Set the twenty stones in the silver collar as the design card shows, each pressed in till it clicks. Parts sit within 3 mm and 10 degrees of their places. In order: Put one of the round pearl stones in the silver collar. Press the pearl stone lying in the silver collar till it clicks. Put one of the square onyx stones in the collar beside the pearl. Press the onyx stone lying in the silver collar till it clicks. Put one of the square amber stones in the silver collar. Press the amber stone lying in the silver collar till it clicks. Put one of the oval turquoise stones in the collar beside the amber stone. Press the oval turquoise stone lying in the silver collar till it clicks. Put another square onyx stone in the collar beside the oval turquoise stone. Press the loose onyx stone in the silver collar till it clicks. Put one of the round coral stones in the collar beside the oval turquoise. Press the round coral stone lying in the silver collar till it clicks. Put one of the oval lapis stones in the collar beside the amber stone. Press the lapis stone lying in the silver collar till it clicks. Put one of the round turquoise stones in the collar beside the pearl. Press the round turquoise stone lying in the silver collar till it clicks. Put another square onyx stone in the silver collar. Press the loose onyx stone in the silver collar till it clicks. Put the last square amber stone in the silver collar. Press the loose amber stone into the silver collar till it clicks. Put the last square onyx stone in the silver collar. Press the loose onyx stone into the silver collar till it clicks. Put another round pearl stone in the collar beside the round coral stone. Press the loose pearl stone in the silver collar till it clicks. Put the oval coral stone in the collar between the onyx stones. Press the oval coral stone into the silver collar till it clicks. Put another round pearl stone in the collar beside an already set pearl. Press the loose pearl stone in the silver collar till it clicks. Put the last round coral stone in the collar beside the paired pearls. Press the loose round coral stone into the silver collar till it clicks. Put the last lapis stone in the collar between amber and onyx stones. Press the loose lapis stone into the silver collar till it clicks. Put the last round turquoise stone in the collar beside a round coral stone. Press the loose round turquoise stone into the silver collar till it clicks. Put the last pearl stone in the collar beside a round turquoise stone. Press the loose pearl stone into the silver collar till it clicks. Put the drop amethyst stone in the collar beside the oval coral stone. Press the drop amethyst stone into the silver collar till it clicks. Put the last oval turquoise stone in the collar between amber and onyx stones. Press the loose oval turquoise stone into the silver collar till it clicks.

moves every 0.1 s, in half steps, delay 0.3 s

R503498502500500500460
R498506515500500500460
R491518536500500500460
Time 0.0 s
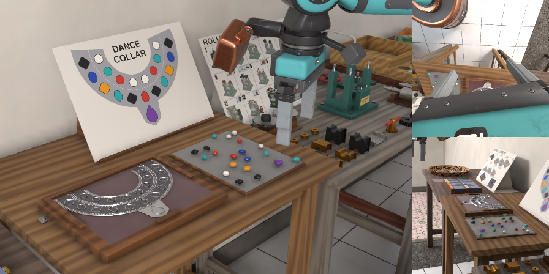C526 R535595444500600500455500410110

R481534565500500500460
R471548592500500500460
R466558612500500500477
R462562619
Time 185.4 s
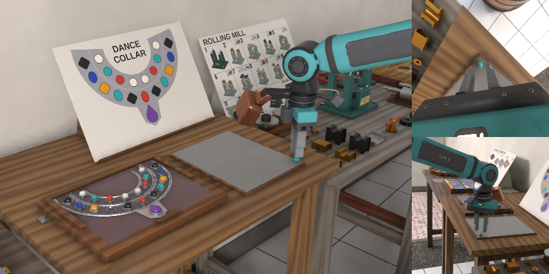C526 R554654539500600500515500401024

R501520498
R501510498
hold
hold
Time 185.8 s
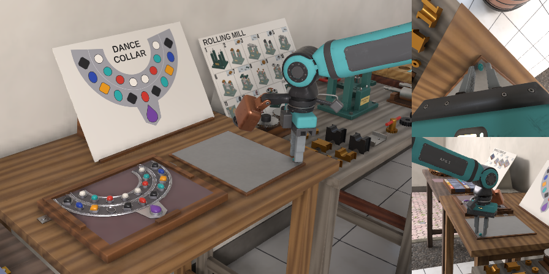C526 R554658540500600500515500401024

R503500499500500500476
hold
hold
hold
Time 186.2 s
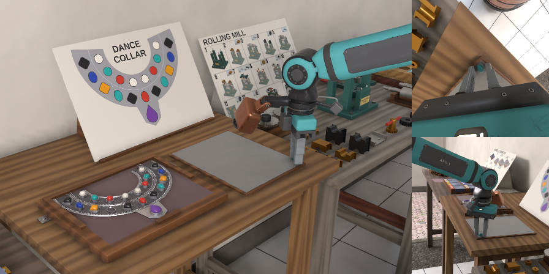C526 R554659539500600500515500401024

R501494498
R501478498
R501462498
R501464498
hold
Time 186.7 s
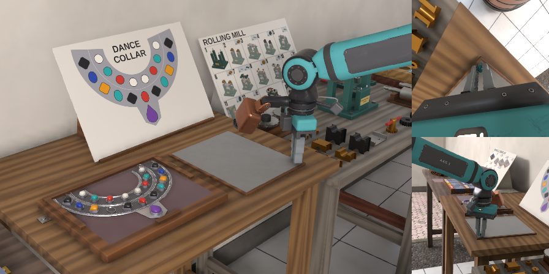C526 R555659539500600500515500401011

hold
hold
hold
R480484486500506500500
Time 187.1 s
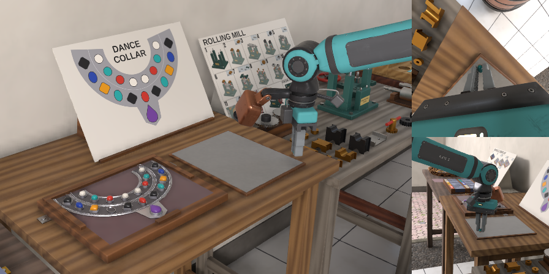C526 R554654539500600500515500401011

R454470472500514500500
R418462451500524500500
R391462433500530500500
R372468422500534500500
R366472417499536502500
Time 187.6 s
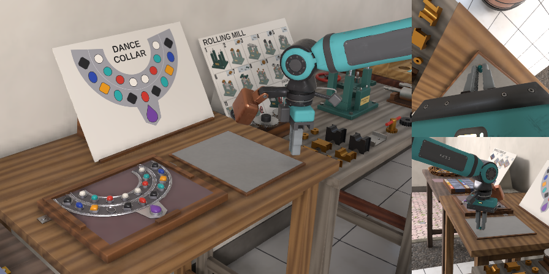C526 R552652538500600500511500401011

R362478415499536502500
R362484415499536502500
R362488415499536502500
R361492416499536502500
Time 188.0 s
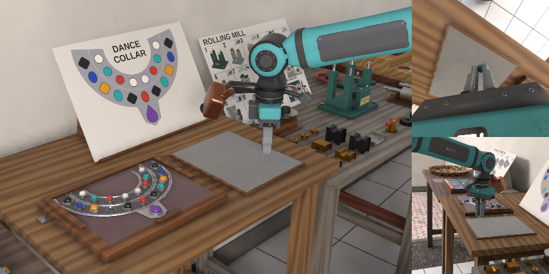C526 R531647526501600500492500400011

R361494416499536502500
R361496416499538502500
R361498416499538502500
R363502417500536500500
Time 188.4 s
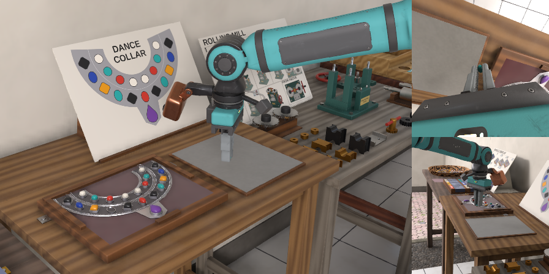C526 R508645511500600500471500404011

R364506416500536500500
R366510417499536502500
R373514423499534502500
R387516431499530502500
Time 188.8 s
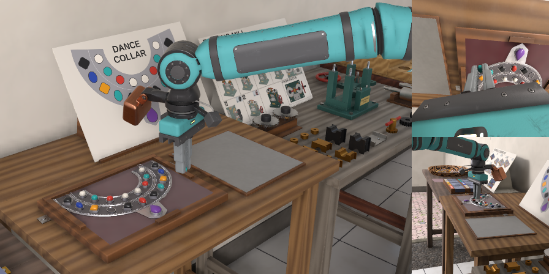C526 R484644497500600500451500413011

R408520443499526502500
R428522457499520502500
R452524471499512502500
R472526484
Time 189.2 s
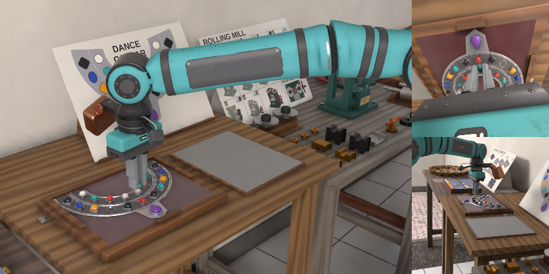C526 R461647484500600500434500425011

R488524493500502500500
R497520498
R500516500
R502512501
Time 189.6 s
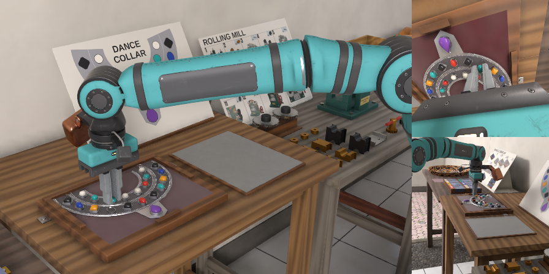C526 R451651478500600500428500431011

hold
hold
hold
R502498501
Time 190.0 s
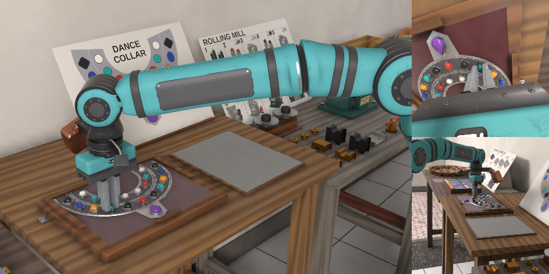C526 R450655477500600500427500431011

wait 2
R502498501499500502510
R502498501499500502507
hold
R504496500500500500500
R503488499
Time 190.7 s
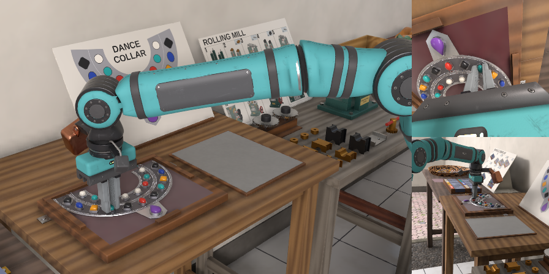C526 R450656477500600500427500431011

R504476498
R501470498
R503476499
hold
